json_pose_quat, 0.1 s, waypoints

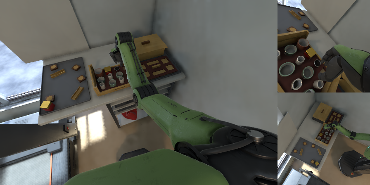R 692 -41 134, -4 -9 -100, 91 41 -7, 32, tips 15 23 124, 24 70 126, 6 70 126, -10 40 66. Base. Camera 118 -19 650, 52 -14 -84, -26 -97 0
{"arm": {"position": [0.692, -0.041, 0.134], "rotation": [0.008, 0.540, 0.840, -0.048], "gripper": 0.032, "thumb": [0.015, 0.023, 0.124], "index": [0.024, 0.070, 0.126], "middle": [0.006, 0.070, 0.126], "ring": [-0.010, 0.040, 0.066]}, "base": [0.000, 0.000, 0.000]}

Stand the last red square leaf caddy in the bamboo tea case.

{"arm": {"position": [0.692, -0.040, 0.134], "rotation": [0.008, 0.545, 0.837, -0.050], "gripper": 0.031, "thumb": [0.015, 0.024, 0.124], "index": [0.024, 0.070, 0.125]}, "base": [0.000, 0.000, 0.086]}
